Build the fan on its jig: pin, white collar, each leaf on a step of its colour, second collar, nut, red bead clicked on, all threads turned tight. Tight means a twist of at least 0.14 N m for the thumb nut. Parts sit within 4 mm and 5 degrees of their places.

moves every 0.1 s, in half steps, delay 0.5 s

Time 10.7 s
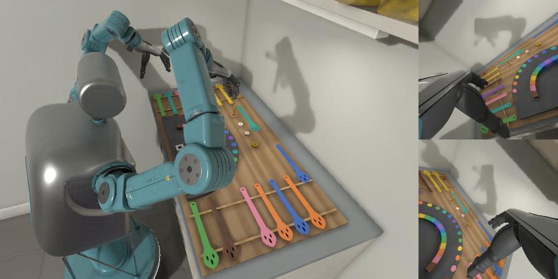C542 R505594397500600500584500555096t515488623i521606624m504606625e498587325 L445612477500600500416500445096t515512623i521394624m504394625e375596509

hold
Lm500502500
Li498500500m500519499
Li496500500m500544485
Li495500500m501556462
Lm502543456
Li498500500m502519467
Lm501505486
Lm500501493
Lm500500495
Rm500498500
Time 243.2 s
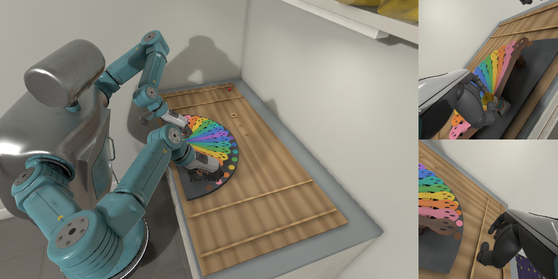C542 R498649365500600500600500505013t517527607i517567608m506543574e447603295 L470661427500600501400500495011t518471606i518435608m506455563e444593497

L502500501500600500500
L500500500500600500500e455526564
L503500499499594502500
L503500499497586501500
L503500497498582499500
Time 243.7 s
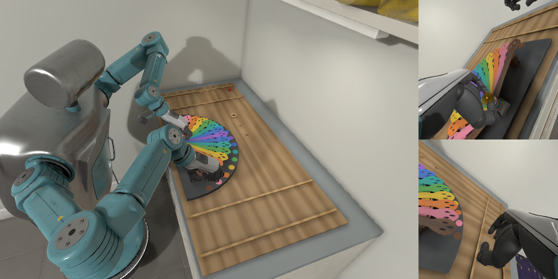C542 R498649365500600500600500505013t517527607i517567608m506543574e447603295 L470661427500600500403500524011t518471606i518435608m506455563e441596505

L501500496500584500500e519562506
L501500498500590500500e533580494
L500502500500596500500
L499500497500602500500
L500500496500606500500
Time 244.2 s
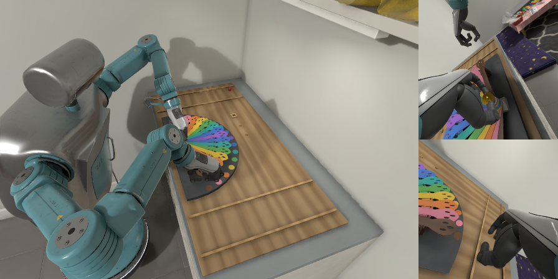C542 R498649365500600500600500505013t517527607i517567608m506543574e447603295 L471661427500600500453500588011t518471606i518436608m506455563e434604516

L499502497500606500500
L499500497500606500500e553508420
L499500497501602498500t499498499i501506498
L499500497501572498500t499499499i500502499
Lt500501500i500499500
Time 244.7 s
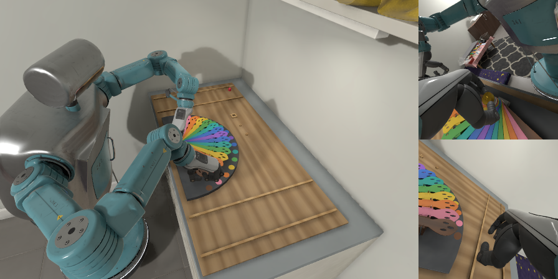C542 R498649365500600500600500505013t517527607i517567608m506543574e447603295 L471661427500600500529500596011t518471606i518435608m506455563e443617511

L501502503503472499500t500501500i500499500e489492522
L501502503503424499500t500502500i500499500
L503500503501400498500t500503500i500498500
L501500503500396500500t499506500i499494500m500500501e447486578
L501500503500396500500t499506500i499494499m500501505
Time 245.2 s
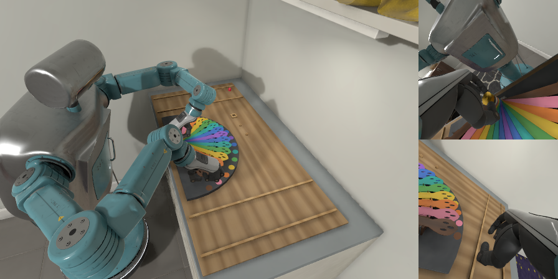C542 R498649365500600500600500505013t517527607i517567608m506543574e447604295 L470661426499600499589501546012t518472606i518434608m506455563e455621492

L501500503498398499500t499503500i499497499m500500506
L499500502498402499500m500500506e452466545
L499498502498408499500t500499500m500500506
L499498502498410499500m500501505
L499500502499412502500
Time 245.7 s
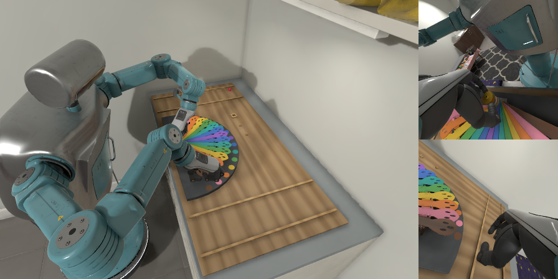C542 R498649365500600500600500505013t517527607i517567608m506543574e447603295 L471661427500600501526499597021t517478606i517429608m506455565e444618510

L497500501499412502500e506484491
L500500500500404500500
L502498501500398500500t500496500i501504500
L500496500499396497500t500495500i501505500
L498498499499408497500
